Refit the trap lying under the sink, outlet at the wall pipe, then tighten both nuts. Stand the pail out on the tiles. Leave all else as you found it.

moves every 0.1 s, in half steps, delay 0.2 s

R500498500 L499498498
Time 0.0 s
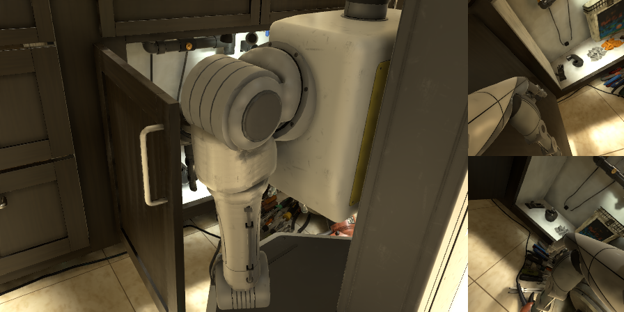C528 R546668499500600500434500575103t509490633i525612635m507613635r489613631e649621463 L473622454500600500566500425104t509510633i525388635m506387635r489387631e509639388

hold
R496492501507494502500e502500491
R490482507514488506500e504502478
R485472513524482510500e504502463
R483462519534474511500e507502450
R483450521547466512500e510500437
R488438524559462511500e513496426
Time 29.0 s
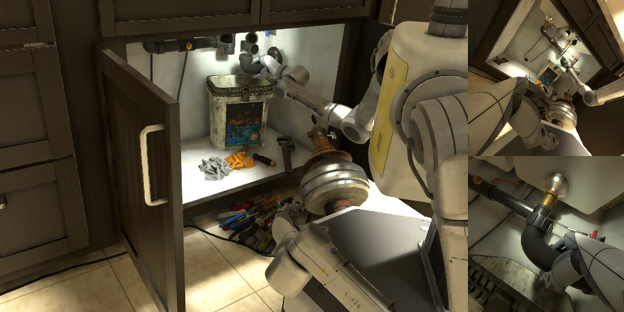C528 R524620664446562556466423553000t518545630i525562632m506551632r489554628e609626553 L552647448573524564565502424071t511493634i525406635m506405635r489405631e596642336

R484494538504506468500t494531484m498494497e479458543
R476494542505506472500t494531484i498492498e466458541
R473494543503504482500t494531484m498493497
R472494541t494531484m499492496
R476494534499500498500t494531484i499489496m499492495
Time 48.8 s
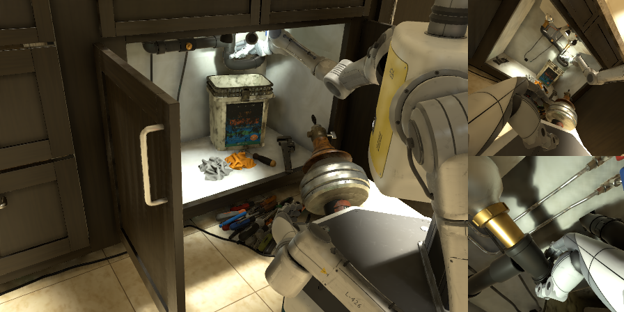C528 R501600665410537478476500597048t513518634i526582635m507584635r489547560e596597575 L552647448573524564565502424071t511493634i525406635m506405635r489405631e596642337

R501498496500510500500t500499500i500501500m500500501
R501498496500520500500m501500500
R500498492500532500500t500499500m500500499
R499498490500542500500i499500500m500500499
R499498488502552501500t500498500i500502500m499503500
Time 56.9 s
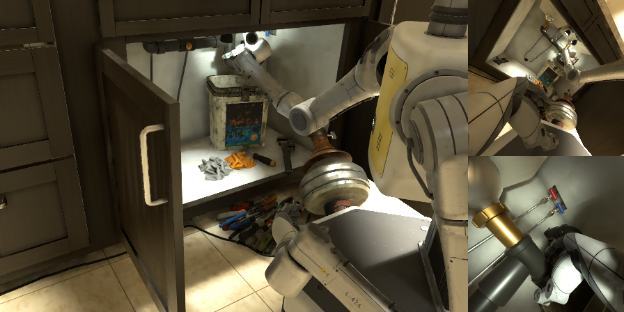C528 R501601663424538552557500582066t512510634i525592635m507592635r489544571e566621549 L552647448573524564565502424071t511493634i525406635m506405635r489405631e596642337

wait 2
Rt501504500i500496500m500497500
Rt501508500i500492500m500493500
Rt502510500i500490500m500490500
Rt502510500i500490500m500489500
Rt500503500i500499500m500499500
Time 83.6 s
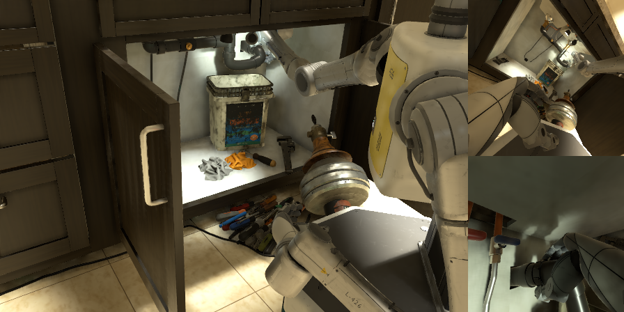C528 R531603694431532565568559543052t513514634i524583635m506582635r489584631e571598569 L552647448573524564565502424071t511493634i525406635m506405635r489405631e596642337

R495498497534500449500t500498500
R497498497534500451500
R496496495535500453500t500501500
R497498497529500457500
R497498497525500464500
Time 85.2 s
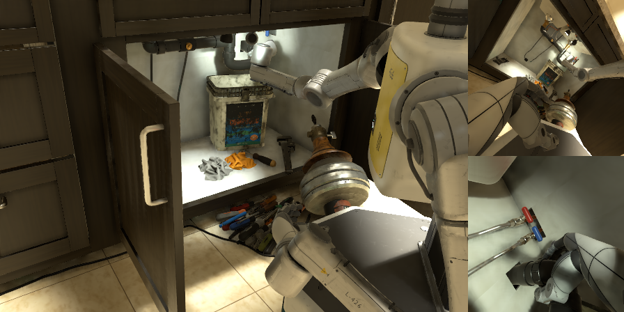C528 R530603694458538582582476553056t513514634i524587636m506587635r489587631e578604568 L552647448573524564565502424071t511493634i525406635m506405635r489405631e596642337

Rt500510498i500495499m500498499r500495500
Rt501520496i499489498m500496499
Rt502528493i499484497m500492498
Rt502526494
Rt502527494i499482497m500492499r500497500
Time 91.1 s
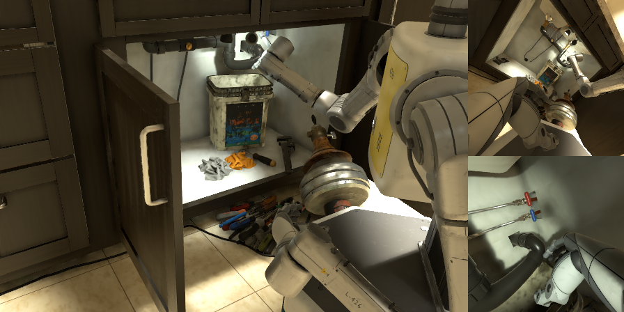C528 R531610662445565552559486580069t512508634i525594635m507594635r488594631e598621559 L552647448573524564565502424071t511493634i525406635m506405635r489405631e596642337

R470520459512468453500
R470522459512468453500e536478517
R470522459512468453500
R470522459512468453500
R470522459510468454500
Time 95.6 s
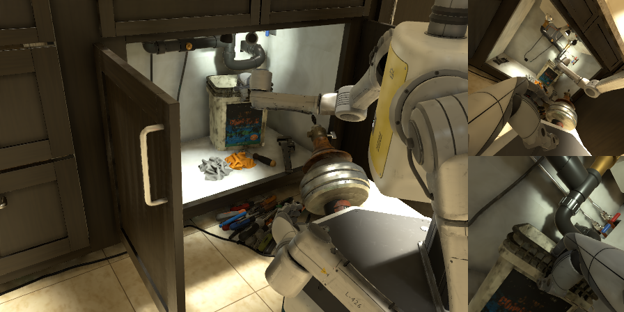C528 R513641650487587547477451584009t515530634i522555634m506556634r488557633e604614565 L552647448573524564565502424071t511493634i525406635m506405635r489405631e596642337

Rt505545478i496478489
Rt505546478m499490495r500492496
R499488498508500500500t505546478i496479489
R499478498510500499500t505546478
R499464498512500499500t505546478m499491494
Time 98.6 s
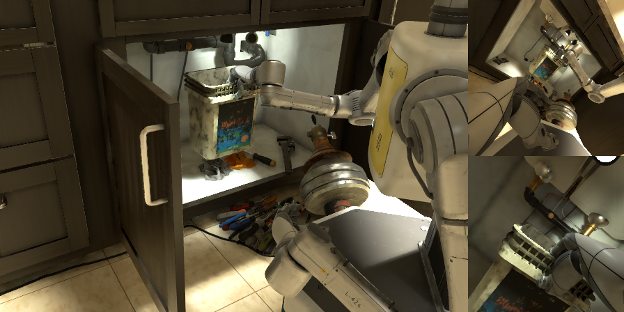C528 R504619595473585544452448570009t515529634i524554634m506555635r489557632e613617561 L552647448573524564565501424071t511493634i525406635m506405635r489405631e596642337

Rt503546478
R499490488507496504500t503546478r501489494
R495492468507488504500t503547478
R493494444507476502500t503546478e519494503
R489496422506464500500t503546478
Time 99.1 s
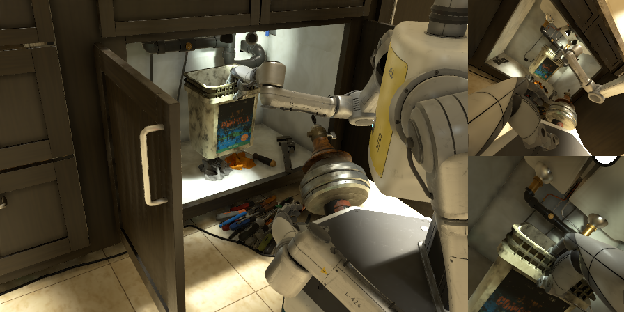C528 R503619594472585545450447569009t515529634i525554634m506555634r488557632e614617561 L552647448573524564565501424071t511493634i525406635m506405635r489405631e596642337

R484498407506456498500t503546478
R480498398504452501500t503547478
R481500393504452501500t502546478
R480500391504450501500t502546478e510480512
R480500391504450501500t502546478i495483492r501487493e505476517
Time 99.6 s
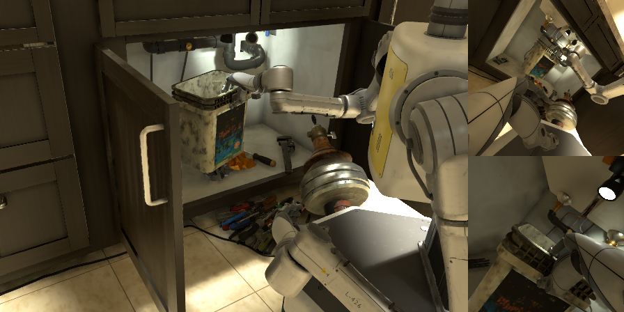C528 R498621571460586533428448547009t515529634i525553634m506555635r488557632e619615563 L552647448573524564565502424071t511493634i525406635m506405635r489405631e596642337

R482500391502450501500t502547478e498480515
R486502390502450501500t502547478m500494497r500488494e494486510
R490506391501450504500t502547478r500489494
R495512391501450504500t502547478
R499518392501450504500t502547478i495484492r501487493
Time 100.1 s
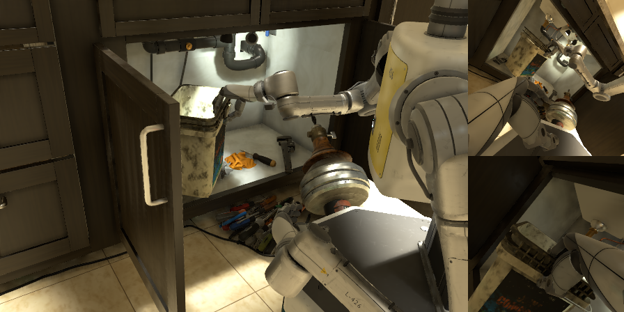C528 R493624542453587514413451511009t515528634i526553634m506555635r488557632e617609567 L552647448573524564565502424071t511493634i525406635m506405635r489405631e596642337

R503520393501452504500t502547478
R507524392501452504500t502547478
R510534395499456504500t502547478
R511550406497460505500t502547478i496483491m500495497
R510568425497466505500t502547478
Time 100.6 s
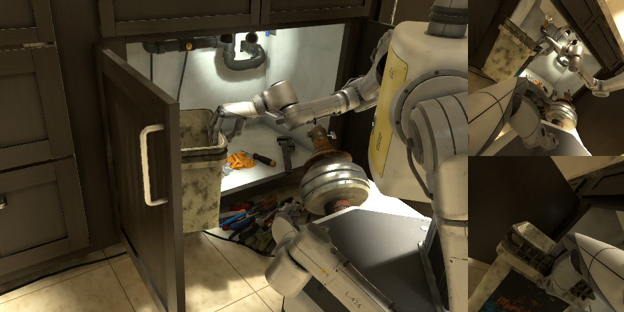C528 R493632513453588494416453473009t515528634i524553634m506555635r489556631e611607569 L552647448573524564565502424071t511493634i525406635m506405635r489405631e596642337

R506584448500476506500t502547478i496484492r500487492
R502588470500488506500t502547478r500485492
R501582487t502547478
R503564495497498505500t502547478i495485493r499486492
R504546499t502547478
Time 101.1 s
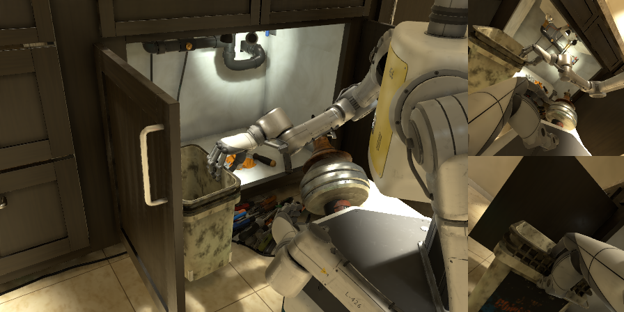C528 R494654498456588484423453456009t515528634i526553634m506555635r490558632e610617562 L552647448573524564565502424071t511493634i525406635m506405635r489405631e596642337

R502528499t502547478
R500518500t502547478
R500514500t502547478
R501512498t502547478r500487493
R502510499t502547478
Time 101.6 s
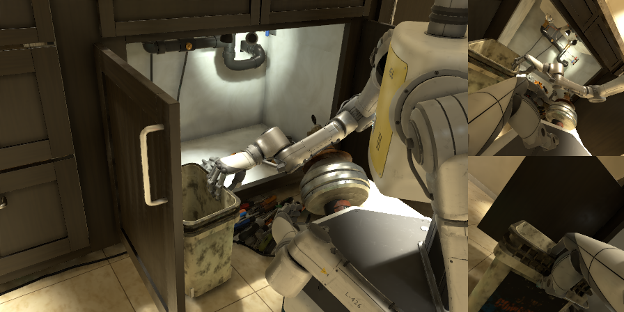C528 R494666498456588483424454455009t515528634i526553634m506555635r489558631e611620559 L552647448573524564565502424071t511493634i525406635m506405635r489405631e596642337

Rt502547478m500495498
Rt502546478
Rt502546478
Rt502546478r499487492
Rt502546478i494484492
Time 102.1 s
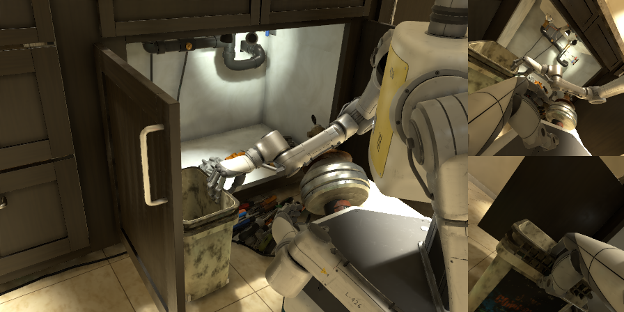C528 R494668498456588482423453456009t515529634i526553634m507555635r490557631e611622557 L552647448573524564565502424071t511493634i525406635m506405635r489405631e596642337

Rt502546478
R499504498495500504500t500525492i497492496m500498498r500493497
Rt500501500i499500500m500499500r501500500
Rt500499500i500501500m500501500
Rr501500500
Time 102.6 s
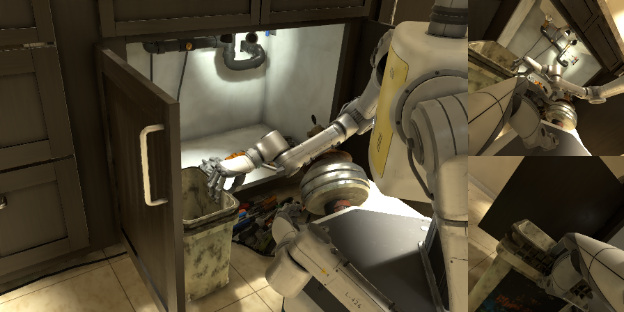C528 R494668498457588481423453457009t515529634i526554634m507556635r489558631e611621558 L552647448573524564565502424071t511493634i525406635m506405635r489405631e596642337

Rt500500499i500500499m500501500r500501500
Rm500501500
Rt499496500i500504500m500505500r500505499
Ri500513500m500513499r500507499
Rt499495501i498520500m499518499r499512499
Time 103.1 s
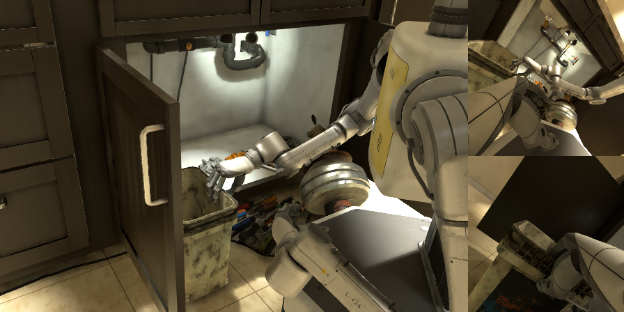C528 R494668498455587480424451457014t515527633i527557634m507558636r490561632e612622557 L552647448573524564565502424071t511493634i525406635m506405635r489405631e596642337

R502500499t499495501i498521500m499515500r499514499
Rt499493501m500511501r499513500
Rt499492500i500508501m500509501r500512501
Rt498490499i500507501m500510500r500511501
Rt498490500i500509501m500511500r500511500
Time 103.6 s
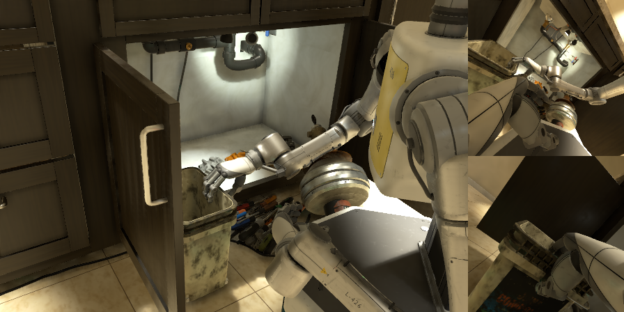C528 R494669498455587480424451457046t513518635i525581634m506579635r489579631e612623556 L552647448573524564565502424071t511493634i525406635m506405635r489405631e596642337

Rt498490500i500509500m500510500r500510500
Rt499495500r500506500
Ri500503500
Rt500501500
Rt500502500
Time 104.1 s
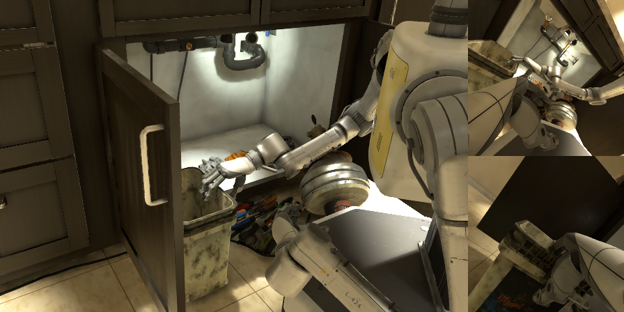C528 R494669498455587480424451457071t511505634i525593635m506593636r489594632e612623556 L552647448573524564565502424071t511493634i525406635m506405635r489405631e596642337

Rt500503500
hold
hold
hold
hold
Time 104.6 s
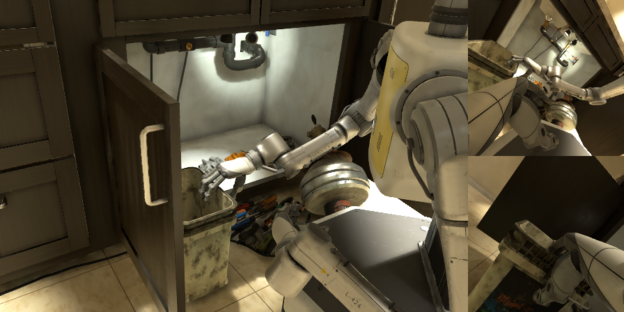C528 R494669498455587480424451457069t512508634i525594636m506594636r489594632e612623556 L552647448573524564565502424071t511493634i525406635m506405635r489405631e596642337

hold
hold
R504492501
R509482504
R516468506
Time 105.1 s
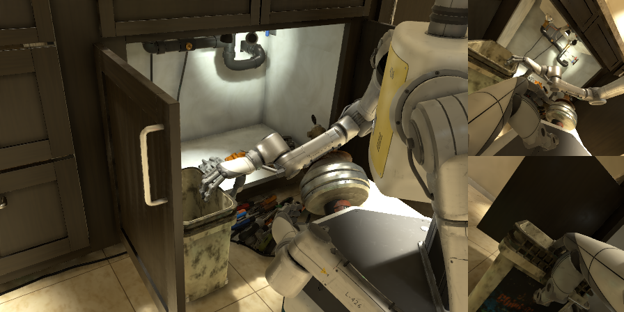C528 R494668498455587480424451457069t512508634i525593636m506594636r489594632e612623556 L552647448573524564565502424071t511493634i525406635m506405635r489405631e596642337

R524456510
R528446513
R528440513
R526438511
R524436510
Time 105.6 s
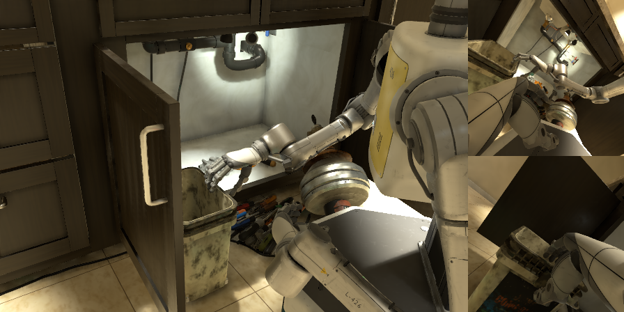C528 R499660500455587481424451457069t512508634i525593636m506594636r489594632e616617561 L552647448573524564565502424071t511493634i525406635m506405635r489405631e596642337

R521436509
R518438505
R516444504
R511456503
R507472502
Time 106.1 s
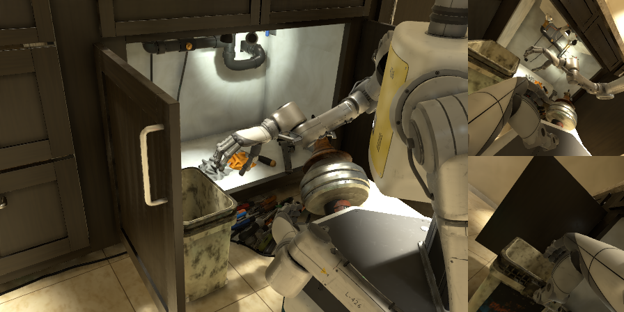C528 R505642503455587481424451457069t512508634i525593636m506594636r489594632e621604570 L552647448573524564565502424071t511493634i525406635m506405635r489405631e596642337

hold
hold
hold
hold
hold
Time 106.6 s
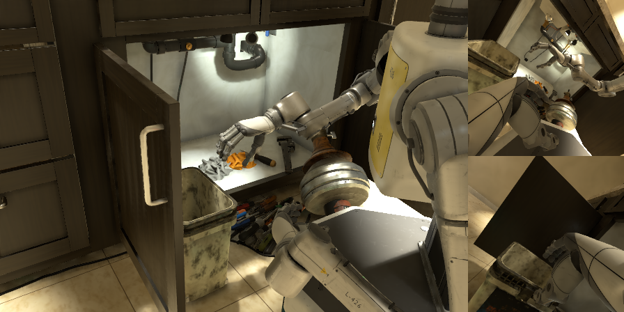C528 R506637503455587480424451457069t512508634i525593636m506594636r489594632e621601571 L552647448573524564565502424071t511493634i525406635m506405635r489405631e596642337

R502500499
hold
hold
hold
hold
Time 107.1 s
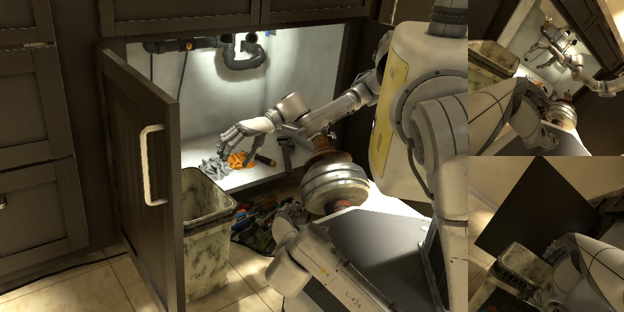C528 R507637503455587480424451457069t512508634i525593636m506594636r489594632e621601571 L552647448573524564565502424071t511493634i525406635m506405635r489405631e596642337

hold
hold
hold
hold
hold
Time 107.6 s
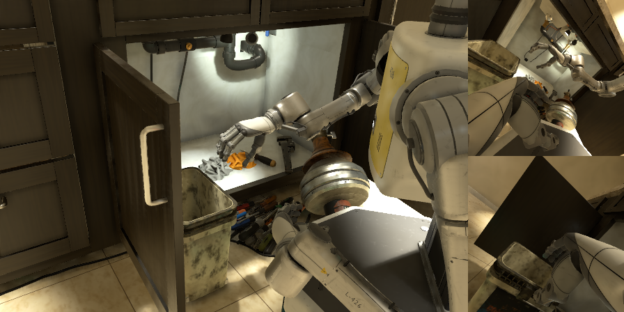C528 R507637503455587480424451457069t512508634i525593636m506594636r489594632e621601571 L552647448573524564565502424071t511493634i525406635m506405635r489405631e596642337

hold
hold
hold
hold
hold
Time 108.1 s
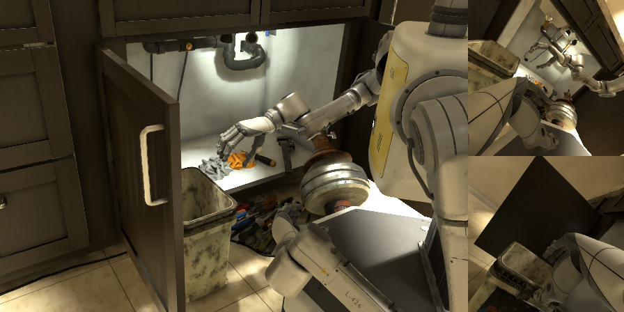C528 R507637503455587480424451457069t512508634i525593636m506594636r489594632e621601571 L552647448573524564565502424071t511493634i525406635m506405635r489405631e596642337

hold
hold
hold
hold
hold
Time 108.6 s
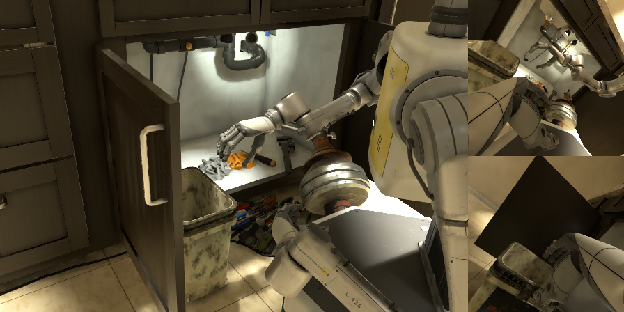C528 R507637503455587480424451457069t512508634i525593636m506594636r489594632e621601571 L552647448573524564565502424071t511493634i525406635m506405635r489405631e596642337

done
